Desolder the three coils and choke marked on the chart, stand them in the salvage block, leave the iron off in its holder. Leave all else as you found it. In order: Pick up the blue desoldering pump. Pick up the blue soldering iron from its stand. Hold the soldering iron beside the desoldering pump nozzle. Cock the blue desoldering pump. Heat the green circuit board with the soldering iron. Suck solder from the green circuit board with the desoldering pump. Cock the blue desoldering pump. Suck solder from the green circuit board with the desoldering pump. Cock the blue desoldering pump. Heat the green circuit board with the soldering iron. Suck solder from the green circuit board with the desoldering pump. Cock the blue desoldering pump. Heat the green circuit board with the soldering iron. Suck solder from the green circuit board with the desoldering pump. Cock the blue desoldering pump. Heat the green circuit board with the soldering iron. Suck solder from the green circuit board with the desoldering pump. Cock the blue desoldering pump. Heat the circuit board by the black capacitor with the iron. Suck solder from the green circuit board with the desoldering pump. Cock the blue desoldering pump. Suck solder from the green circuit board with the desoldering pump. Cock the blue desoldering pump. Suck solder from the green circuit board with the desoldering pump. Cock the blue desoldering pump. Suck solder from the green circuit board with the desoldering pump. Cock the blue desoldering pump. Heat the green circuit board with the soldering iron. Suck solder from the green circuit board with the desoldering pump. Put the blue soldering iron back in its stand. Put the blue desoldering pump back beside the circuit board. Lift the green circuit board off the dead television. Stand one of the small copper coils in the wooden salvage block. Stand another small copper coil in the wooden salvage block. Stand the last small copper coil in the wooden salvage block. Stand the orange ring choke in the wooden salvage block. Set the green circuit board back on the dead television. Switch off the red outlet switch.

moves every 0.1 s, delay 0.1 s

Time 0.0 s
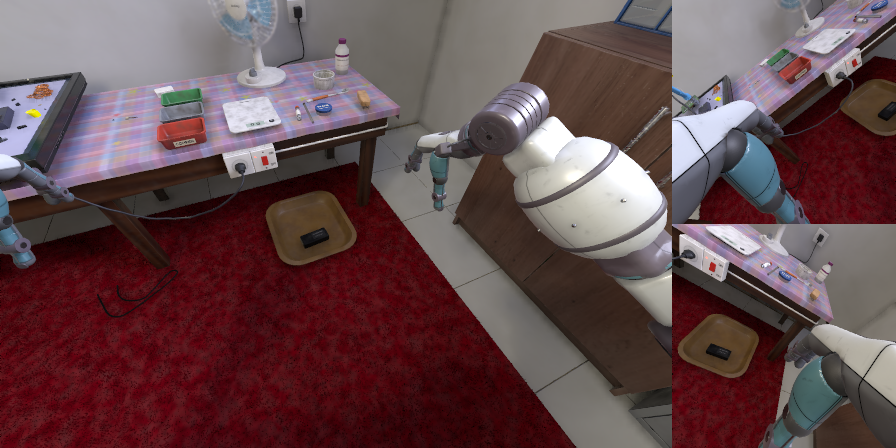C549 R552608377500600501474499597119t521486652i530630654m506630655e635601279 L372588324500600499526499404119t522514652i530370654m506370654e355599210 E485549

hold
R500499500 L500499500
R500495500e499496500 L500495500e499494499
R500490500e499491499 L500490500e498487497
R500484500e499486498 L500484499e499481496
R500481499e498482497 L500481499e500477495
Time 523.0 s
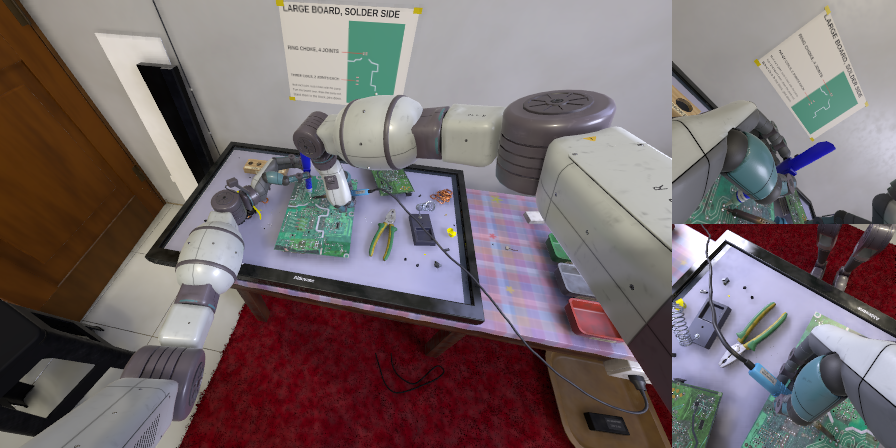C552 R509649400531574560505562421012t520542653i530575654m506575655e571557330 L473641413600501509509503400023t522463653i530417654m506422655e420640269 E500552

Rt500529488m500491496 L500500500
hold
hold
hold
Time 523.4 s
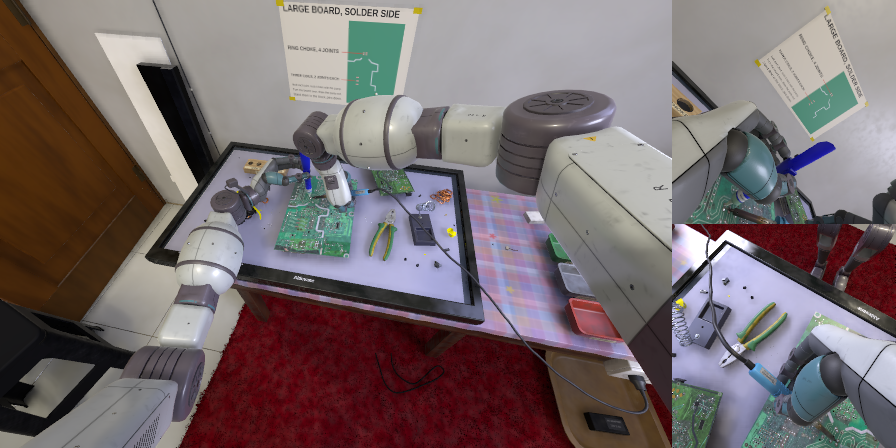C552 R509649400531574560505562421012t520542653i530575654m506575655e571557330 L473641413600501509509503400023t522463653i530417654m506422655e420640269 E500552

hold
hold
hold
hold
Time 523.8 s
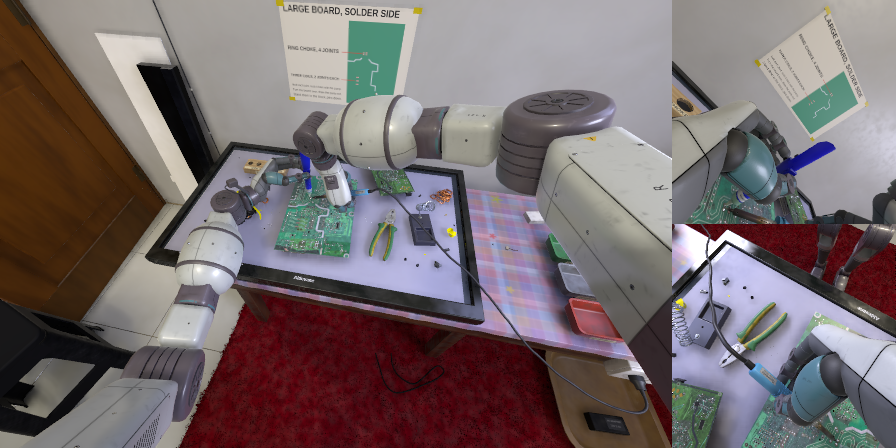C552 R509649400531574560505562421012t520542653i530575654m506575655e571557330 L473641413600501509509503400023t522463653i530417654m506422655e420640269 E500552

hold
R504498499 L501503500
R507497498 L501505500
R507497499 L501505499
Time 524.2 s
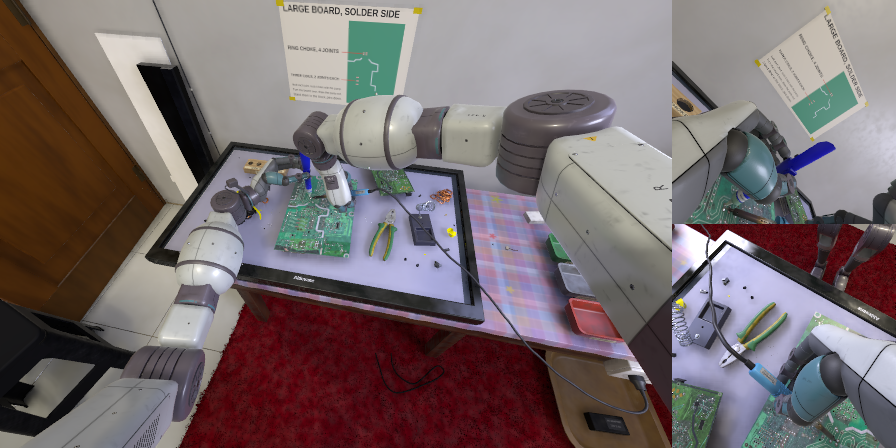C552 R510649400531574560505562421012t520542653i530575654m506575655e573556330 L473642413600501509509503400023t522463653i530417654m506422655e421640269 E500552

hold
L500500500
hold
hold
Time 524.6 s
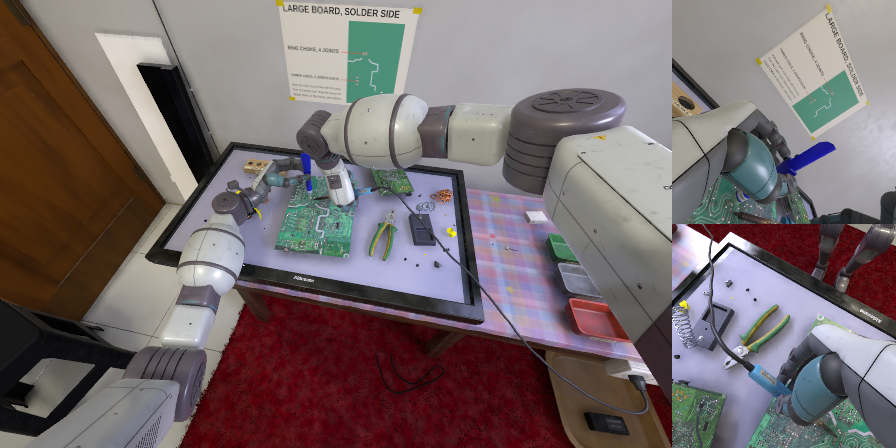C552 R511648400531574560505562421012t519542653i530575654m506576655e573556330 L473643413600501509509503400023t522463653i530417654m506422655e421640269 E500552

L500500501t501493498i500504499m500503499
Lt501488497i500507499m500504499
L500500501t501486496i500509498m500505498
Lt501486496m501506498
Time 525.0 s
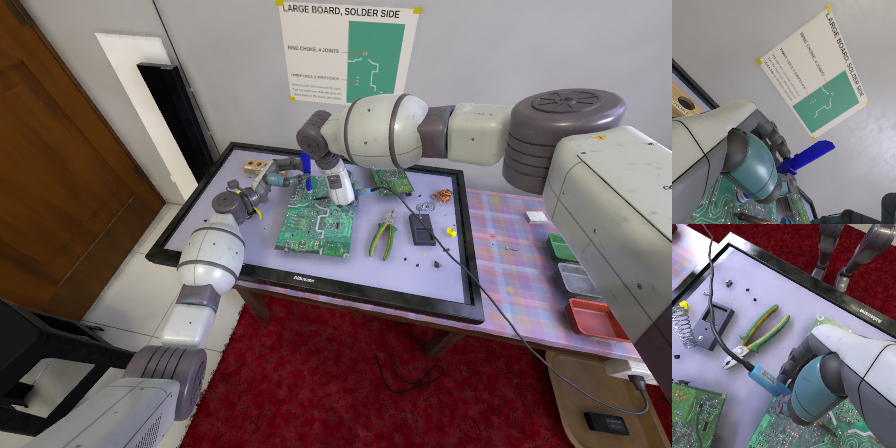C552 R511648400531574560505562421012t519542653i530575654m506576655e573556330 L473643413600501509509503400020t522461653i530418654m505422655e421640269 E500552

Lm501507498
hold
hold
R504495499 L500493500
